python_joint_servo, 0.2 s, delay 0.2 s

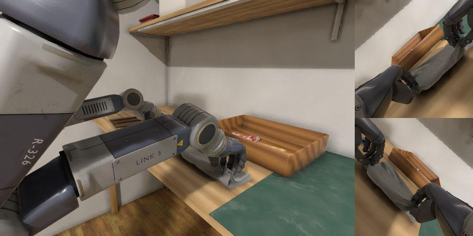R joints 29 -27 -36 119 -2 -46 -16, 396 -88 796, 25 7 -97, 94 23 26, 1, tips 16 41 122, 21 57 124, 4 58 124, -13 54 122, -27 57 109. L joints 29 -26 -32 120 3 -47 -21, 397 106 796, 25 -6 -97, -94 23 -26, 0, tips 16 -42 122, 21 -57 125, 4 -56 124, -13 -53 121, -28 -55 109. Torso joints 553. Base. Camera 25 -390 1070, 56 78 -27, 81 -58 1
right.servo_j([0.515, -0.466, -0.635, 2.077, -0.042, -0.801, -0.286])
right.gripper.move(0.001)
right.move_thumb(0.016, 0.041, 0.122)
right.move_index(0.021, 0.057, 0.124)
right.move_middle(0.004, 0.058, 0.124)
right.move_ring(-0.013, 0.054, 0.122)
right.move_little(-0.027, 0.057, 0.109)
left.servo_j([0.504, -0.459, -0.557, 2.090, 0.047, -0.818, -0.362])
left.gripper.move(0.000)
left.move_thumb(0.016, -0.042, 0.122)
left.move_index(0.021, -0.057, 0.125)
left.move_middle(0.004, -0.056, 0.124)
left.move_ring(-0.013, -0.053, 0.121)
left.move_little(-0.028, -0.055, 0.109)
torso.move(0.553)
base.move(0.000, 0.000, 0.000)

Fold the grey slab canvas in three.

right.servo_j([0.520, -0.463, -0.643, 2.067, -0.058, -0.810, -0.277])
right.gripper.move(0.000)
right.move_thumb(0.016, 0.046, 0.120)
right.move_index(0.021, 0.055, 0.123)
right.move_middle(0.004, 0.056, 0.124)
left.servo_j([0.506, -0.454, -0.557, 2.081, 0.048, -0.828, -0.358])
left.move_thumb(0.017, -0.048, 0.120)
left.move_index(0.021, -0.053, 0.123)
left.move_middle(0.004, -0.055, 0.123)
